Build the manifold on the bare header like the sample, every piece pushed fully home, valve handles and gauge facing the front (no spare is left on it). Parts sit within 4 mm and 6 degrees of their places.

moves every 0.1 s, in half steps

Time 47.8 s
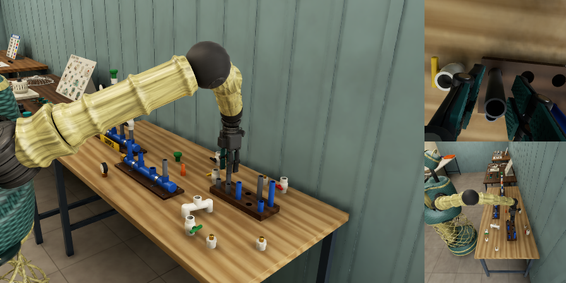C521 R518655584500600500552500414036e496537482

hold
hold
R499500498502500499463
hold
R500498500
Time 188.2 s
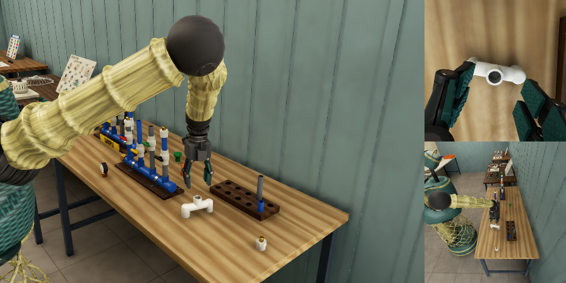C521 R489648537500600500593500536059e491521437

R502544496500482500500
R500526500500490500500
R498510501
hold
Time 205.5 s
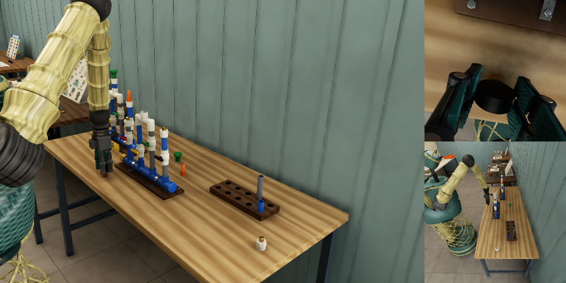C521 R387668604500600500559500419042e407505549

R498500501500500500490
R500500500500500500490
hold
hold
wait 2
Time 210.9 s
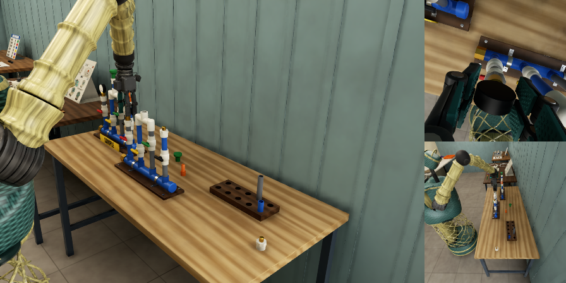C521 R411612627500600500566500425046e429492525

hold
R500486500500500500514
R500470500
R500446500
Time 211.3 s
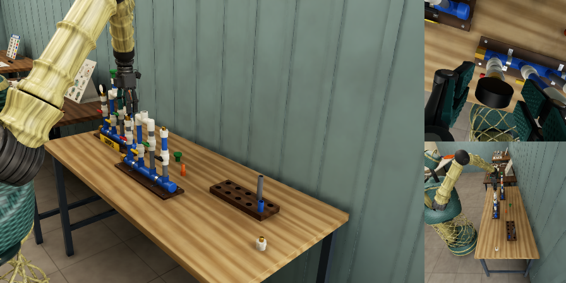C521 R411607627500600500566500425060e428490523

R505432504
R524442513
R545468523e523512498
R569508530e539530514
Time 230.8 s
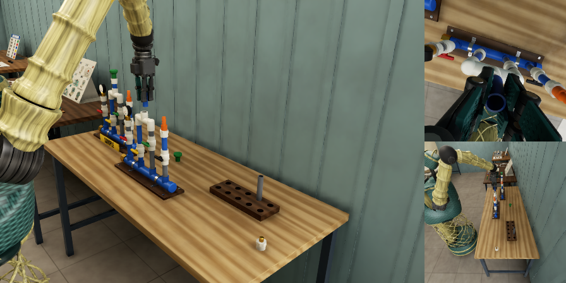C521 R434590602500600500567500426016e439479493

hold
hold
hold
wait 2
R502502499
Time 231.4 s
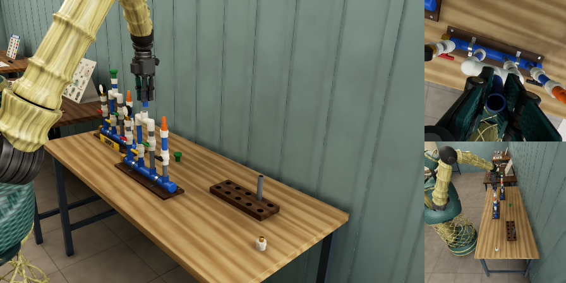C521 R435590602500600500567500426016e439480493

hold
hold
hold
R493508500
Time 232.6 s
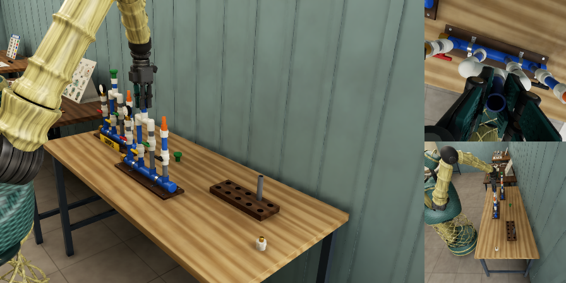C521 R433597601501600501567500426016e438480496

R500534500e512512511
R500536500e508510512
R500534500501500502500e505508511
hold
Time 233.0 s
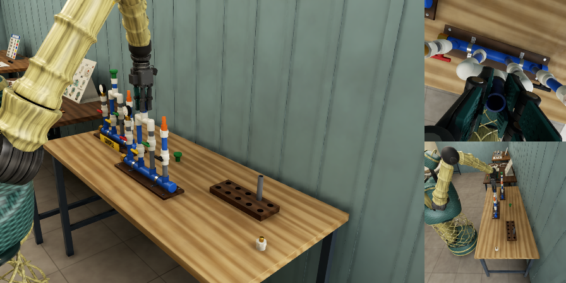C521 R433599601501600501567501426016e439481497

hold
R500518500
R500510500
R500508500
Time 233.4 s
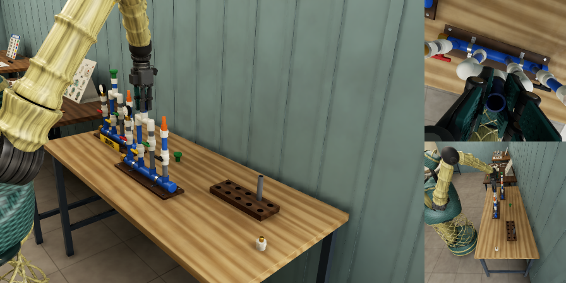C521 R433599602500600501567501426016e439481496

hold
hold
R500500500
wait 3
R500500500500500500540
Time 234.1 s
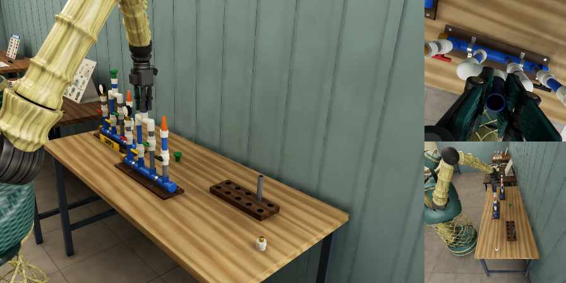C521 R433599602500600501567501426016e439481496

R500500500500500500540
R500500500500500500540
R498500501500500500532
hold
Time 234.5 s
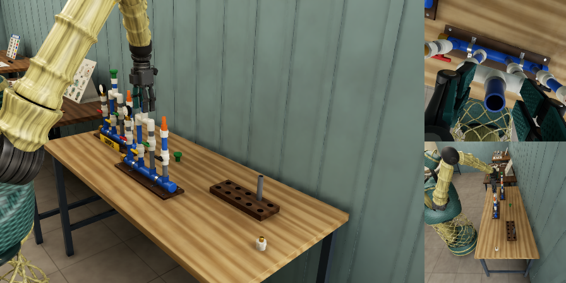C521 R433599602500600501567501426060e439481496

hold
hold
hold
R499486498
R499470498
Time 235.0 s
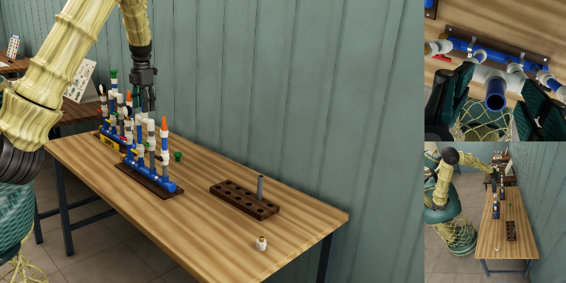C521 R433598602500600501567501426060e439481496

R502444496
R513426494e498486465
R538436481499500498500e514494456
R565466467
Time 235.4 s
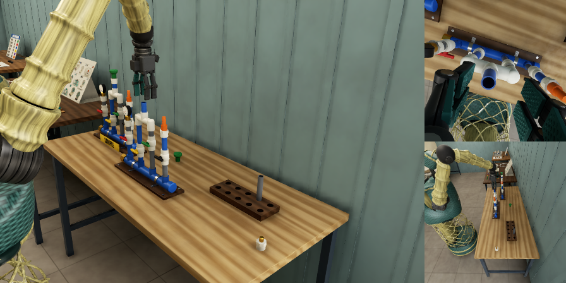C521 R437585599501600501567500426060e439478488

R590500455
R604528443e555518450
R603546438e561524451
R599554436e556526454
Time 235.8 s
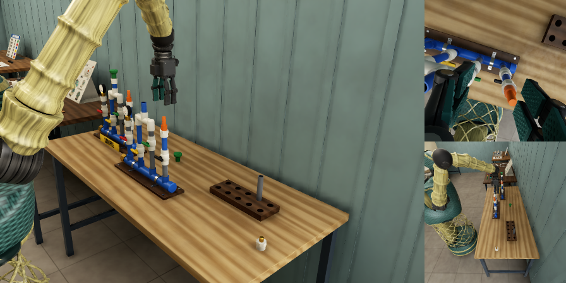C521 R458589588500600501567501426060e451482477

R595558434e551526455
R593558431e549528454
R592556429e547530453
R590556426e546532451
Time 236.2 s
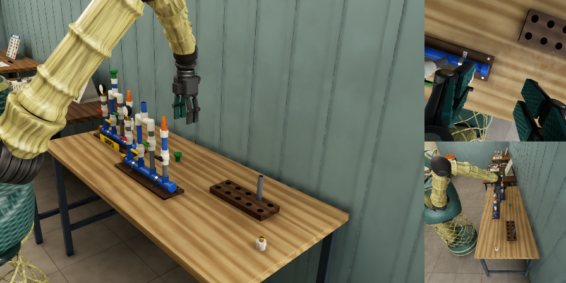C521 R479602573500600501567501426060e462488466

R586558424e542530449
R583558420e540532448
R581556420e537534448
R578556417497500499500e535534444
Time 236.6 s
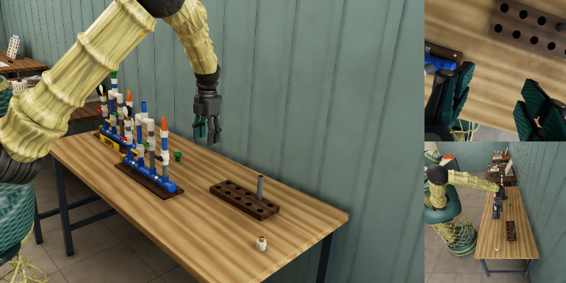C521 R498615555500600501567501426060e472496454

R576556413e532536444
R574558410e529536441
R570556408e527536437
R567556407e524536437
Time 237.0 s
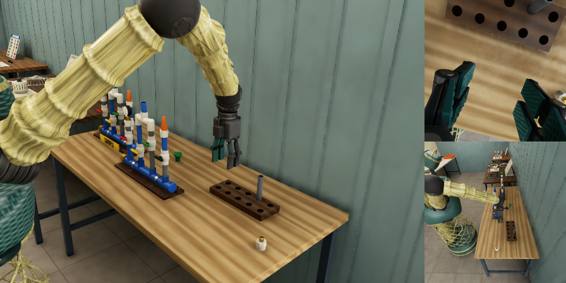C521 R514628535500600500567500426060e479505440

R565558404e521538439
R562556403e517538437
R558554401e514538437
R555556401e513540438
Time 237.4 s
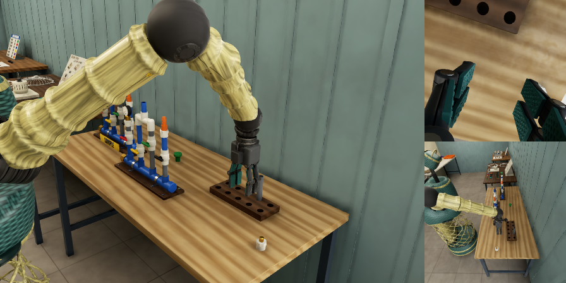C521 R528641514500600500567500426060e483514425

R550558404e511540442
R544558409e509538450
R534554426e508532463
R524546447e508528477
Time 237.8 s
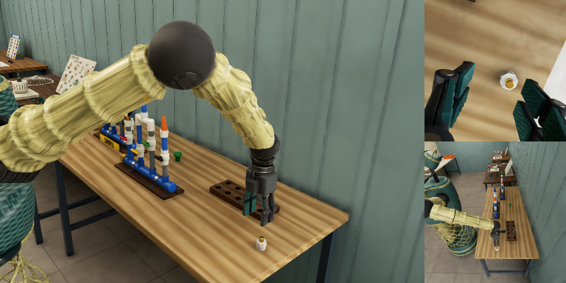C521 R538654494500600500567501426060e486523413

R513534469
R504524485
R502510496
hold
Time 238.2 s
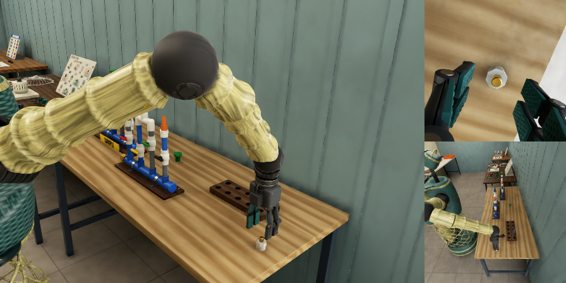C521 R540660489500600500567500426060e487526412

hold
hold
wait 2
R497498502
hold
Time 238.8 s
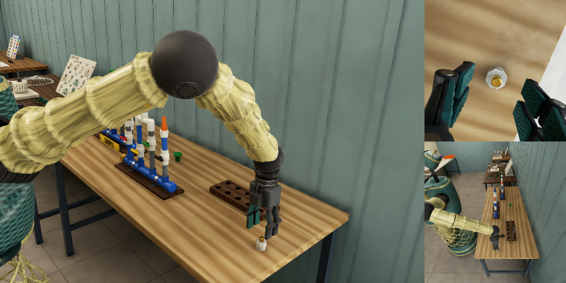C521 R540659490500600500567500426060e487526412

R498496501
hold
hold
hold
R500514500500502500487
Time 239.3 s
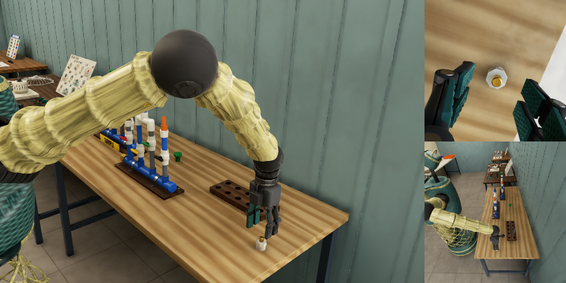C521 R540659490500600500567500426060e487526412

R502532499
R502548499500500500500e518528509
R502554499e521532510
R500544500e517524510
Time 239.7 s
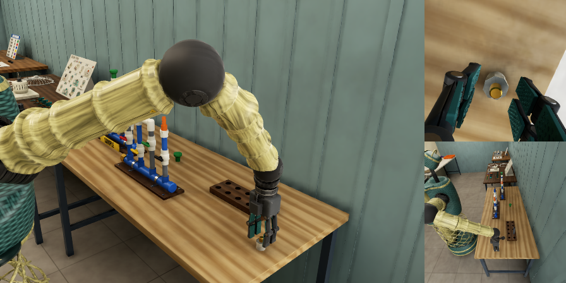C521 R541669489500600500567500426047e491531415

R498526501
R498510501
hold
hold
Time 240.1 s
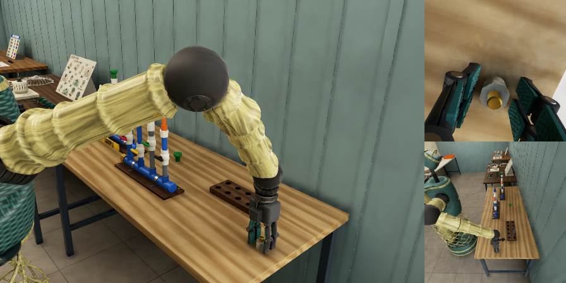C521 R541672489500600500567500426047e492533416

R498498501500500500460
R498498501500500500460
R498498501500500500460
R497498499500500500490
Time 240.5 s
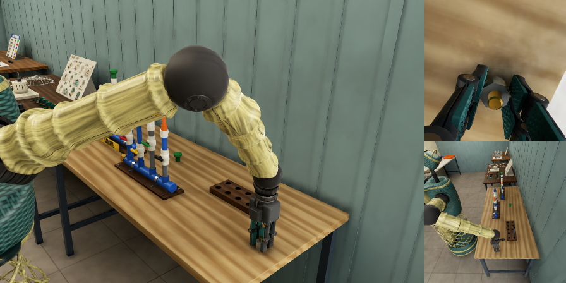C521 R541672489500600500567500426029e492532416

R499498498500500500490
R500498500500500500490
hold
hold
hold
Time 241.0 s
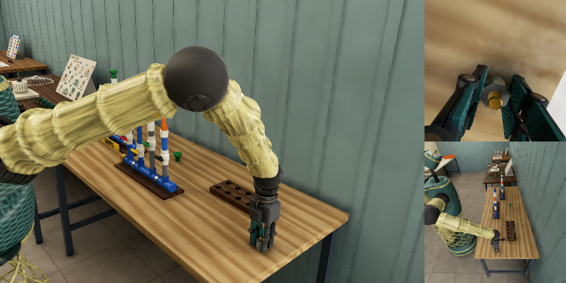C521 R541672489500600500567500426029e492533416

hold
R497486502
R496472508
R488452525e487474506
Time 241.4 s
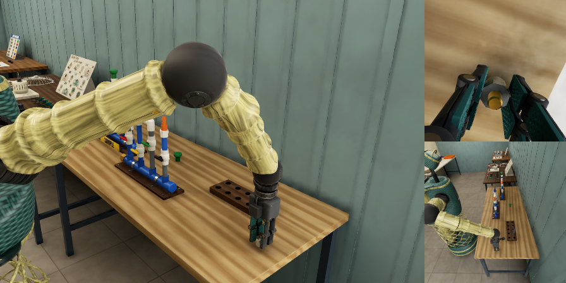C521 R540669490500600500567500426029e491531416

R480434548e486464515
R467426572e486456532
R458428587e487454548
R451432595500498500500e487458555
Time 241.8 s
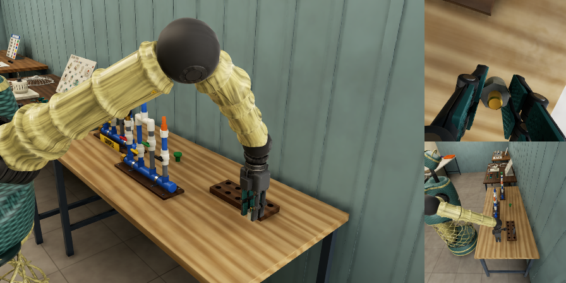C521 R533653507501600500567499426029e488521423

R450436596e487460555
R446440594e487462558
R443440593e484462557
R440438593e481462557
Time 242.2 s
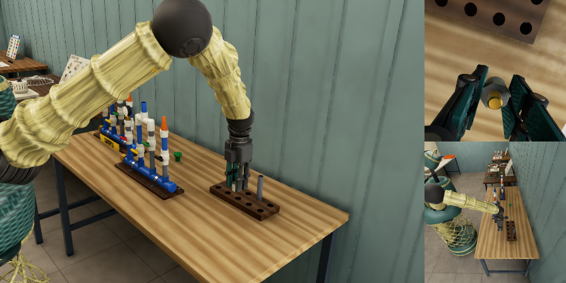C521 R521640528501600500567499426029e484512436

R437438592500498500500e479464558
R435440589
R434440587
R431438587e472466551
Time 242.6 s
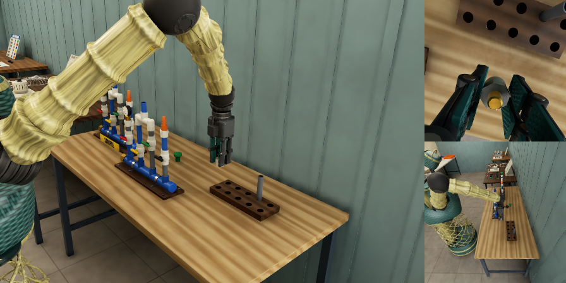C521 R506627547501600499568499427029e478503450

R429438583
R427440580501498502500
R424440580e467470547
R421438576e466472546
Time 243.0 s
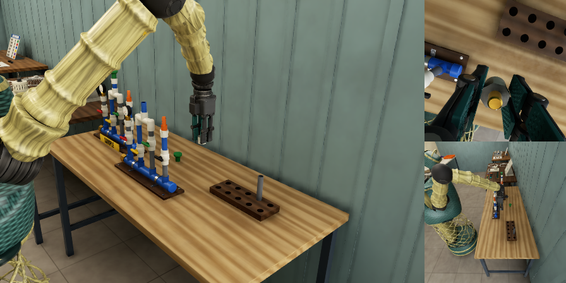C521 R490613565501600500569499427029e471495462

R419438573e461470546
R417440570e459470546
R414440569e457472544
R413440568e455472544
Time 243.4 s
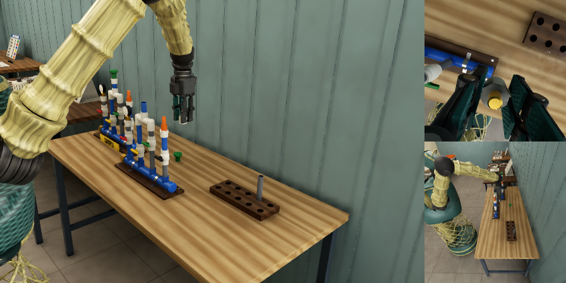C521 R471600581501600500569499427029e461489472

R412440563501498502500e454474542
R408440561e452474540
R407442559e451476541
R409448555e452480540
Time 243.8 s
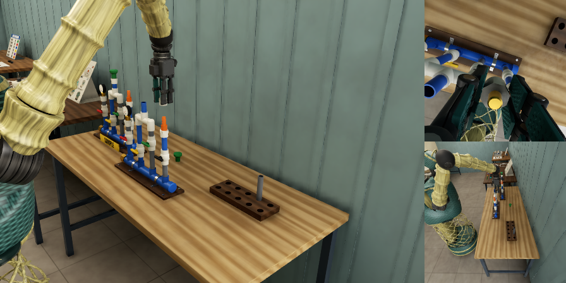C521 R451587594500600500569500428029e450482482

R413456550e456484538
R424470541e462488533
R438486530
R462500519
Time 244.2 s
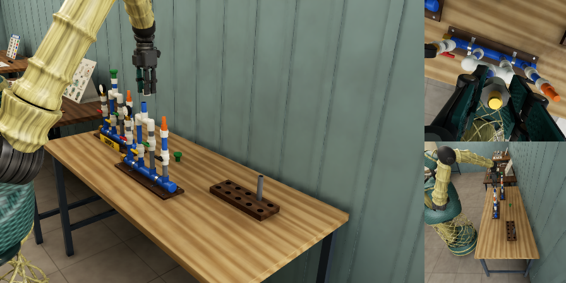C521 R435582602500600500569500428029e441479490

R481510511
R493510505500498500500
hold
hold
hold
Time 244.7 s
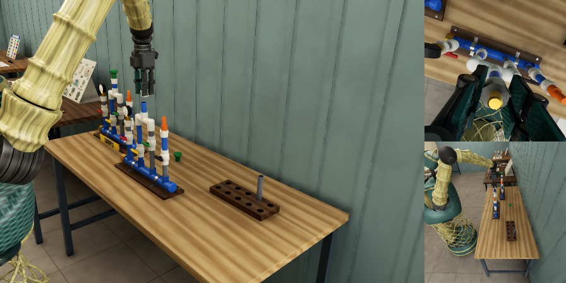C521 R434583603500600500570500428029e439479492

hold
hold
R501500497
hold
hold
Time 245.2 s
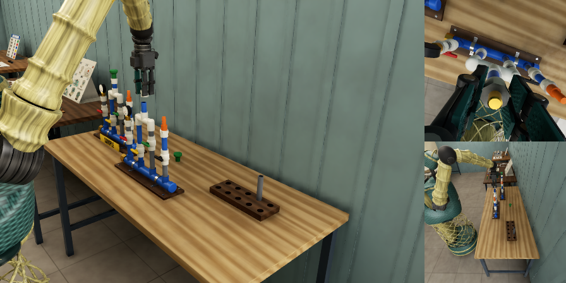C521 R434584603500600500570500428029e440479491

hold
R498502501
R496510498
R493518493
R493520493
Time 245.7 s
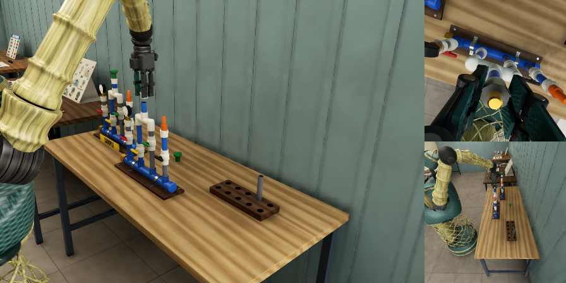C521 R434586602500600500570500428029e439479492

R495518496
R499520498
R500520500
R500520500
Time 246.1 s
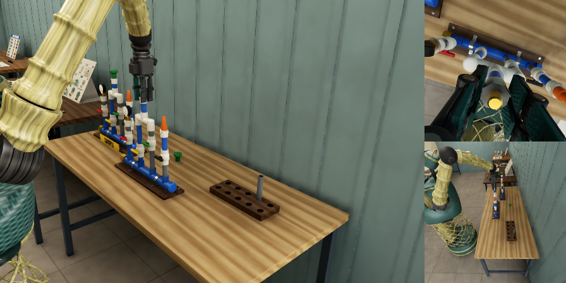C521 R433590602500600500570500429029e439480493

R500518500
R500518500
R499518498
R499520498
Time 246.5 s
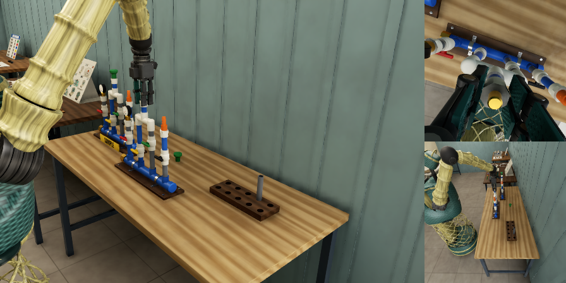C521 R433593602500600500570500428029e440480494

R499522498
R500518500
R502514499
R500508500
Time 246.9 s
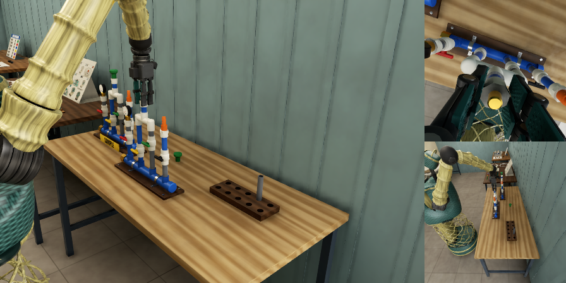C521 R433593602500600500570500428029e439480494

R499504498
R499502498
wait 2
R500502500500500500531
hold
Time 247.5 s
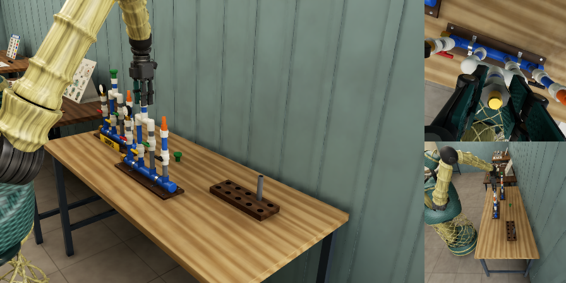C521 R433593602500600500570500428031e439480494

hold
hold
hold
hold
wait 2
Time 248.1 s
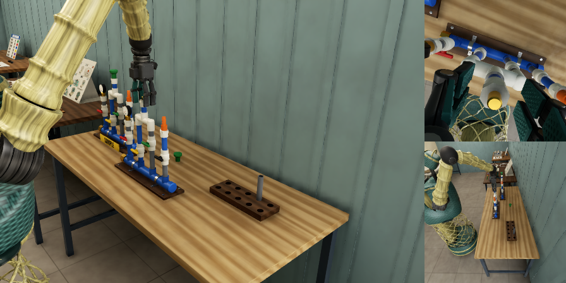C521 R433594602500600500570500428060e439480494

R500484500
R500466500
R499444503
R504432509
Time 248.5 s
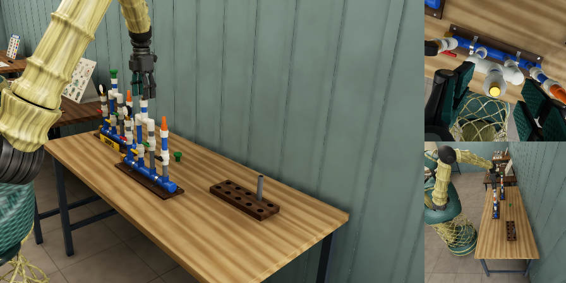C521 R433584602500600500570500428060e438479492

R517454527e502504506
R530490547500502500500e512520535
R541534566e518536565
R546568577e524550583
